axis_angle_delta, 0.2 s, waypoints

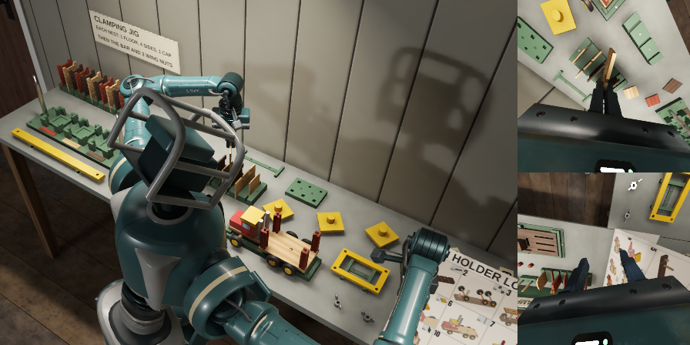R 389 -401 1043, 1 0 -100, 69 72 1, 56. L 364 300 1019, 0 0 -100, -85 53 0, 4. Base. Camera -234 -693 1983, 43 59 -68, 83 -55 4

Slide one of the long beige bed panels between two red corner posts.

right position: -0.1 0.0 0.0
left position: 0.3 -5.0 0.0; rotation: -0.05 0.00 1.00 9.5; gripper: 0.0
base: 0.0 0.0 0.0
